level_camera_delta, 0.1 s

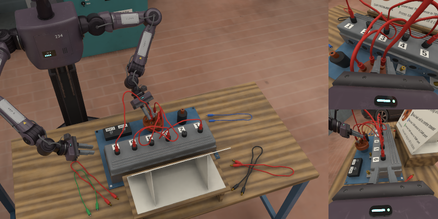R -332 1388 944, 83 49 27, 31 0 -95, 23. L -58 1440 1192, 50 59 -63, -79 0 -62, 14. Base. Camera 1590, 1 76 65, 100 -1 0

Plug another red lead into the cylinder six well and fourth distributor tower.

R500500500 L500499499500500500487 B500500500
